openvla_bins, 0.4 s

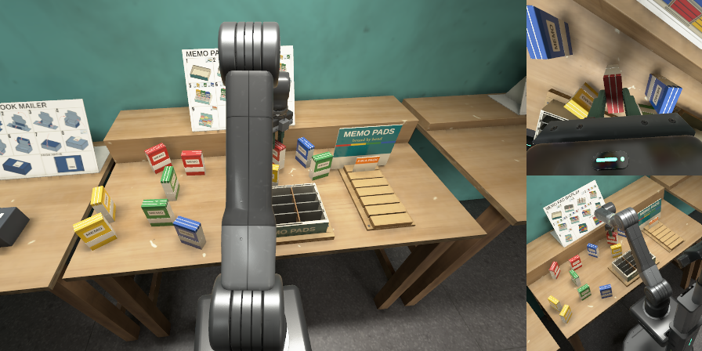R 49 -121 932, 0 72 70, 77 -45 46, 30. Base. Head -6 44. Camera 698, 0 -72 -70

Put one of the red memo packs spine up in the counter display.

120 105 77 128 93 94 55 128 128 128 128 128
